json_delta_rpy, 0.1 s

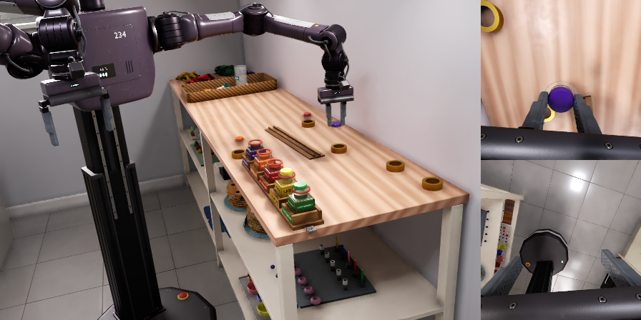R 460 -217 362, 0 0 -100, 0 -100 0, 110. L 398 643 152, 0 0 -100, -54 -84 0, 35. Base. Camera 1451 -490 639, -77 53 -36, 59 80 -10

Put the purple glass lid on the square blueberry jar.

{"right": {"position": {"x": 0.7, "y": -0.3, "z": -0.3}}, "left": {"position": {"x": 0.4, "y": -0.4, "z": 0.0}, "grip": 0.00}, "base": {"forward": -18.1, "left": -18.9, "turn_left": 1.8}}
